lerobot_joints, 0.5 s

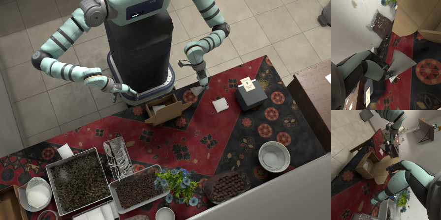R joints 35 75 -7 122 113 -75 -15, 477 -248 953, 34 0 -94, 25 96 9, 81, tips 13 -10 103, 18 89 104, 3 90 105. L joints 49 32 -35 119 55 -129 90, 529 135 855, 13 20 -97, -99 6 -12, 0, tips 13 -31 104, 18 -44 105, 4 -43 105. Torso joints 178. Base. Camera 1035 -356 2318, -30 17 -94, 41 91 4
{"right_j1.pos": 34.6, "right_j2.pos": 75.0, "right_j3.pos": -7.4, "right_j4.pos": 122.2, "right_j5.pos": 113.4, "right_j6.pos": -74.8, "right_j7.pos": -15.1, "right_grip.pos": 100, "right_thumb_x.pos": 12.7, "right_thumb_y.pos": -10.4, "right_thumb_z.pos": 103.3, "right_index_x.pos": 17.8, "right_index_y.pos": 89.0, "right_index_z.pos": 104.3, "right_middle_x.pos": 3.4, "right_middle_y.pos": 89.7, "right_middle_z.pos": 105.3, "left_j1.pos": 48.8, "left_j2.pos": 31.7, "left_j3.pos": -35.1, "left_j4.pos": 118.9, "left_j5.pos": 55.3, "left_j6.pos": -128.9, "left_j7.pos": 90.1, "left_grip.pos": 0, "left_thumb_x.pos": 13.2, "left_thumb_y.pos": -31.2, "left_thumb_z.pos": 103.9, "left_index_x.pos": 17.6, "left_index_y.pos": -44.2, "left_index_z.pos": 104.8, "left_middle_x.pos": 4.0, "left_middle_y.pos": -43.3, "left_middle_z.pos": 104.7, "t1.pos": 178.5, "forward.pos": 0.0, "left.pos": 0.0, "turn_left.pos": 0.0}

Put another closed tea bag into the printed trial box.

{"right_j1.pos": 34.6, "right_j2.pos": 75.0, "right_j3.pos": -7.4, "right_j4.pos": 122.2, "right_j5.pos": 113.4, "right_j6.pos": -74.7, "right_j7.pos": -15.2, "right_grip.pos": 100, "right_thumb_x.pos": 12.6, "right_thumb_y.pos": -10.3, "right_thumb_z.pos": 103.3, "right_index_x.pos": 17.8, "right_index_y.pos": 89.0, "right_index_z.pos": 104.3, "right_middle_x.pos": 3.4, "right_middle_y.pos": 89.6, "right_middle_z.pos": 105.3, "left_j1.pos": 57.7, "left_j2.pos": 14.2, "left_j3.pos": -48.4, "left_j4.pos": 106.3, "left_j5.pos": 41.3, "left_j6.pos": -130.5, "left_j7.pos": 99.3, "left_grip.pos": 0, "left_thumb_x.pos": 13.2, "left_thumb_y.pos": -32.9, "left_thumb_z.pos": 103.4, "left_index_x.pos": 17.5, "left_index_y.pos": -42.5, "left_index_z.pos": 103.8, "left_middle_x.pos": 4.1, "left_middle_y.pos": -43.1, "left_middle_z.pos": 104.2, "t1.pos": 178.7, "forward.pos": 0.0, "left.pos": 0.1, "turn_left.pos": 0.0}
